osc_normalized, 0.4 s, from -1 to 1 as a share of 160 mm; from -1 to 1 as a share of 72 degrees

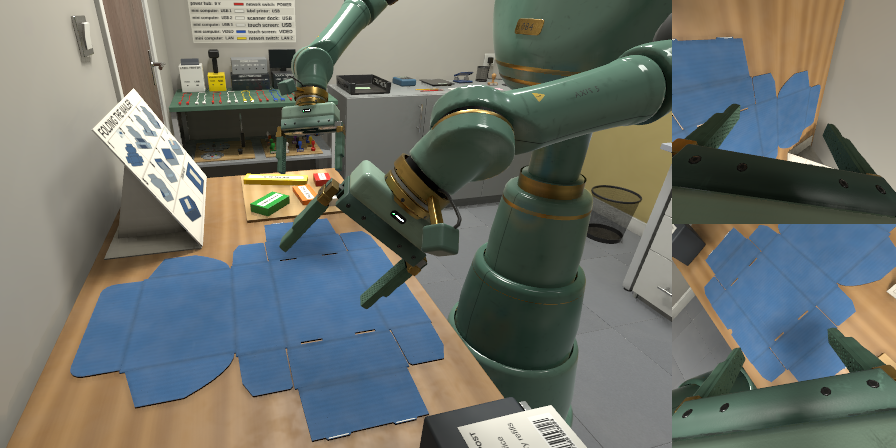R 488 -145 975, 20 52 -83, 82 -55 -15, 110. L 573 238 990, 59 -24 -77, 72 -28 64, 110. Base. Camera 703 612 1258, -30 -83 -47, -94 34 1

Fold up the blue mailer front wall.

[0.206, -0.142, 0.042, -0.173, -0.168, 0.185, -1.00, 0.000, 0.000, 0.000, 0.000, 0.000, 0.000, -1.00, 0.000, 0.000, 0.000]
